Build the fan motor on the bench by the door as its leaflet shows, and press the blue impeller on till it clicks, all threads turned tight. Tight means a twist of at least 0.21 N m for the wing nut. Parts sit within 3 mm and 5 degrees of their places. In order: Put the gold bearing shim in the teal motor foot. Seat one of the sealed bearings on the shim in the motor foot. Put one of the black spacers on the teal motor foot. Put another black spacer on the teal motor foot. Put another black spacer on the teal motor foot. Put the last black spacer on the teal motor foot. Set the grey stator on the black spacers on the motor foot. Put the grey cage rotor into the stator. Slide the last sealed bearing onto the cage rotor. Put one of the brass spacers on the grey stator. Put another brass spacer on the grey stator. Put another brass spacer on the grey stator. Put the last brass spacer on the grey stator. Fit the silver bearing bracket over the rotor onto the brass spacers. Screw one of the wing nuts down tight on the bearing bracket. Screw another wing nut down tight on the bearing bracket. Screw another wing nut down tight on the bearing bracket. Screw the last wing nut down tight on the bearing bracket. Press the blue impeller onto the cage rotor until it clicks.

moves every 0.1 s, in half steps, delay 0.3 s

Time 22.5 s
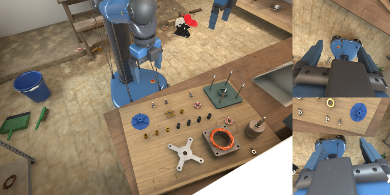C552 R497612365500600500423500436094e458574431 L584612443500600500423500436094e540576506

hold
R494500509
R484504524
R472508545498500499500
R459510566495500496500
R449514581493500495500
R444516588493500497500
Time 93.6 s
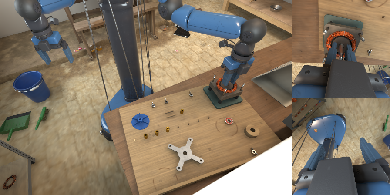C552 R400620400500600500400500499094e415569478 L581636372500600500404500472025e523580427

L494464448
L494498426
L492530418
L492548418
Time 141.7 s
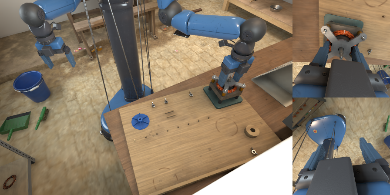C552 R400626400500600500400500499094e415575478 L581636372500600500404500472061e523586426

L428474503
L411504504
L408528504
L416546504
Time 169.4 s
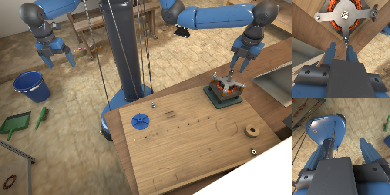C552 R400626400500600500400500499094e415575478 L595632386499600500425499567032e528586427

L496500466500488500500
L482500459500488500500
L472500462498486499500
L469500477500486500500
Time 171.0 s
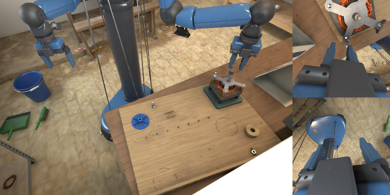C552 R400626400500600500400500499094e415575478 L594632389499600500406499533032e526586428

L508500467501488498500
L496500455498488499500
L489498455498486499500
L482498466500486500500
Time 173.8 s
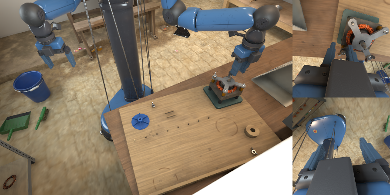C552 R400626400500600500400500499094e415575478 L591632382500600500406500467031e526586427

L489510498
hold
hold
L500500500500500500480
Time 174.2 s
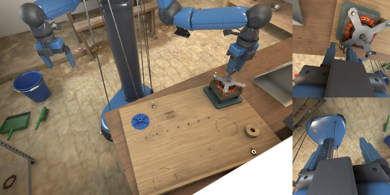C552 R400626400500600500400500499094e415575478 L589634385500600500406499466032e523587429

hold
L500498500
hold
hold
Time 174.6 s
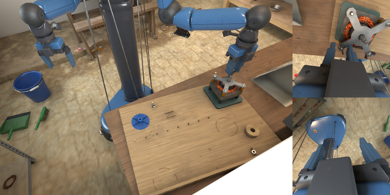C552 R400626400500600500400500499094e415575478 L588634385500600500406499466032e523587429

hold
L500500500500500500497
hold
hold
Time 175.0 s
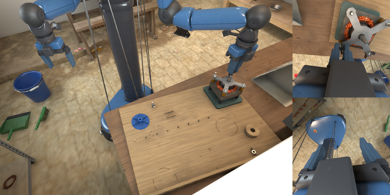C552 R400626400500600500400500499094e415575478 L588634385499600500406499466013e523587429

L501500498500524500500
L501500498500550500500
L501500498500576500500
L503500499500594500500
L502500501500590500500
L503500499498578499500
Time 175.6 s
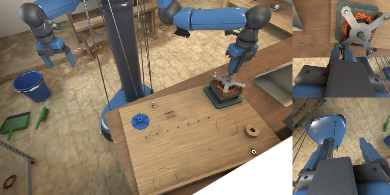C552 R400626400500600500400500499094e415575478 L588634385499600500401499484013e523587429

L503500499498564499500
L503500499498550499500
L503500499500538500500
L503500499500528500500
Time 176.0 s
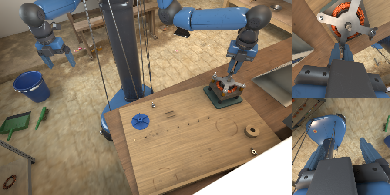C552 R399626400500600500400500499094e415575478 L588634385499600500414499552013e523587429

L501500498501516498505
hold
hold
hold
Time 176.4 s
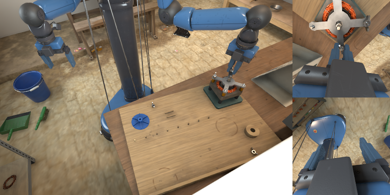C552 R400626400500600500400500499094e415575478 L588634385499600500430499571015e523587429

hold
L503500499498502499512
hold
hold
L501500498500502500500
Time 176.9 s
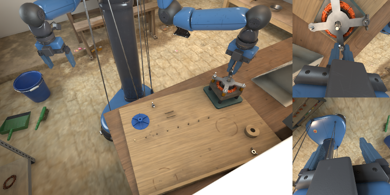C552 R400626400500600500400500499094e415575478 L588634385500600500430500572014e523587429

L500500500
hold
L499490502
L497476501
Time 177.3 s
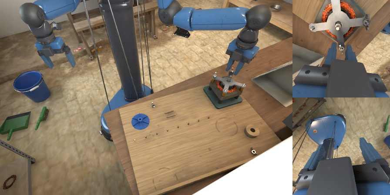C552 R400626400500600500400500499094e415575478 L589634384500600500431500572027e523587429

L482464495500494500497
L456456487500484500500
L429466480500474500500
L408490475499468502500
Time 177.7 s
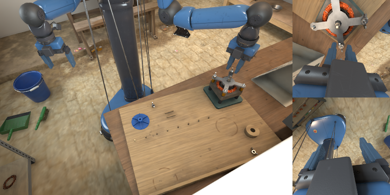C552 R400626400500600500400500499094e415575478 L587629384500600500430500571027e523587429

L398508473499464502500
L398518473501462503500
L399524472501464503500
L401526473499464502500
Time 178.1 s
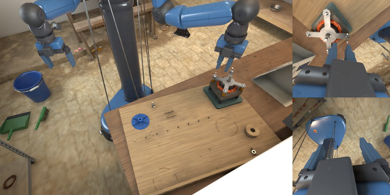C552 R400626400500600500400500499094e415575478 L569626379500600500415500553024e515587435

L401528473499464502500
L401530473499464502500
L399530474499464502500
L399530472499464502500
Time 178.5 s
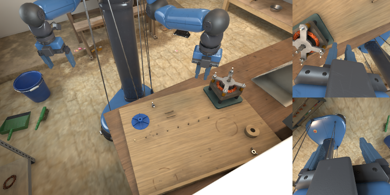C552 R400626400500600500400500499094e415575478 L547631373500600500404500528024e510587442

L399530472499464502500
L401530473501464503500
L404530475501466503500
L408528475499468502500
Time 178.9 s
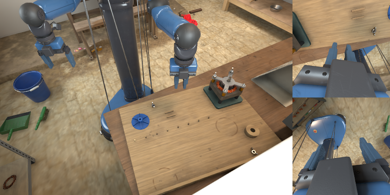C552 R400626400500600500400500499094e415575478 L525637367501600500400501501024e513587445

L422522477499472502500
L445516485499480502500
L468510491499488502500
L487504498
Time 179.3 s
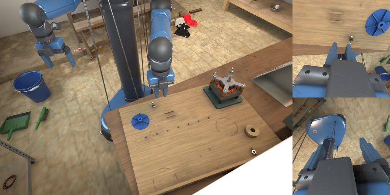C552 R400626400500600500400500499094e415575478 L506643362501600500403501478024e515587441

hold
L500500500
hold
L500506500
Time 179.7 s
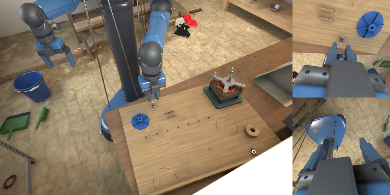C552 R400626400500600500400500499094e415575478 L501644361500600500404500472024e515587439

L500518500
L500536500
L500550500
L500550500
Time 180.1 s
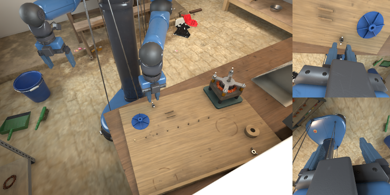C552 R400626400500600500400500499094e415575478 L501646361500600500404500472024e515587439

L498538499
L497524501500500500486
L500510500
L500502500
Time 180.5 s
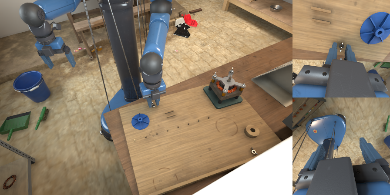C552 R400626400500600500400500499094e415575478 L501657361500600500404500472024e515587438

hold
hold
L500500500500500500495
hold
hold
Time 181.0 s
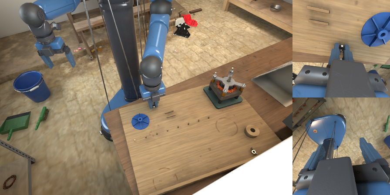C552 R400626400500600500400500499094e415575478 L501658361500600500404500472014e515587438

hold
L504486501
L513472499
L536464500500502500500
L560460499500504500500
L579462500500504500500
L591464500500504500500
